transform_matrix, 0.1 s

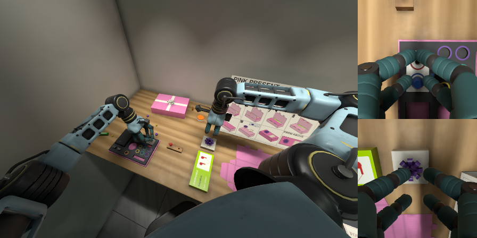R 337 -331 108, 0 1 -100, 64 -77 -1, 13, tips 19 -15 131, 19 14 131, -19 15 131, -19 -15 131. L 474 -59 54, -33 -28 -90, -64 76 0, 0, tips 19 5 131, 19 -8 130, -19 -14 131, -19 14 131. Base. Head -29 49. Camera 122 -39 565, 58 -32 -75, -48 -88 0
right matrix: 0.766 0.643 0.002 0.337 0.643 -0.766 0.008 -0.331 0.007 -0.005 -1.000 0.108; gripper: 0.013; thumb: 0.019 -0.015 0.131; index: 0.019 0.014 0.131; middle: -0.019 0.015 0.131; ring: -0.019 -0.015 0.131
left matrix: -0.689 -0.645 -0.332 0.474 -0.580 0.764 -0.280 -0.059 0.434 0.000 -0.901 0.054; gripper: 0.000; thumb: 0.019 0.005 0.131; index: 0.019 -0.008 0.130; middle: -0.019 -0.014 0.131; ring: -0.019 0.014 0.131
base: 0.000 0.000 0.000
head: -0.500 0.850

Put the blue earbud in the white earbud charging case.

right matrix: 0.766 0.643 0.002 0.337 0.643 -0.766 0.008 -0.331 0.007 -0.004 -1.000 0.108; thumb: 0.019 -0.014 0.131
left matrix: -0.689 -0.645 -0.331 0.474 -0.581 0.764 -0.281 -0.060 0.434 -0.001 -0.901 0.053; thumb: 0.019 0.005 0.130; index: 0.019 -0.007 0.129; middle: -0.019 -0.009 0.130; ring: -0.019 0.008 0.129
